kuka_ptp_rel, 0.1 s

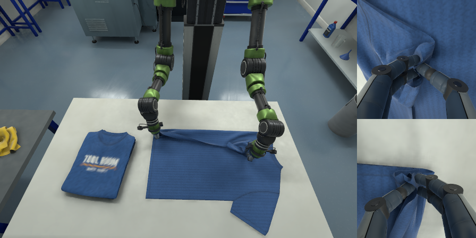R joints 10 8 90 13 -76 157, 516 -280 830, -27 1 -96, -94 -23 26, 0, tips 0 -10 146, 12 5 147, -12 6 148. L joints 2 29 60 12 -67 161, 642 218 833, -27 1 -96, 92 -28 -26, 0, tips 0 8 145, 12 -3 147, -12 -3 146. Torso joints 681. Base. Camera 1029 -154 1677, -58 0 -81, 0 100 0

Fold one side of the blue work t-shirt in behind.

R: PTP_REL {A1 -0.13, A2 0.64, A3 -0.76, A4 -0.04, A5 0.15, A6 0.10}
L: PTP_REL {A1 -0.20, A2 0.45, A3 -0.72, A4 -0.20, A5 0.71, A6 0.07}
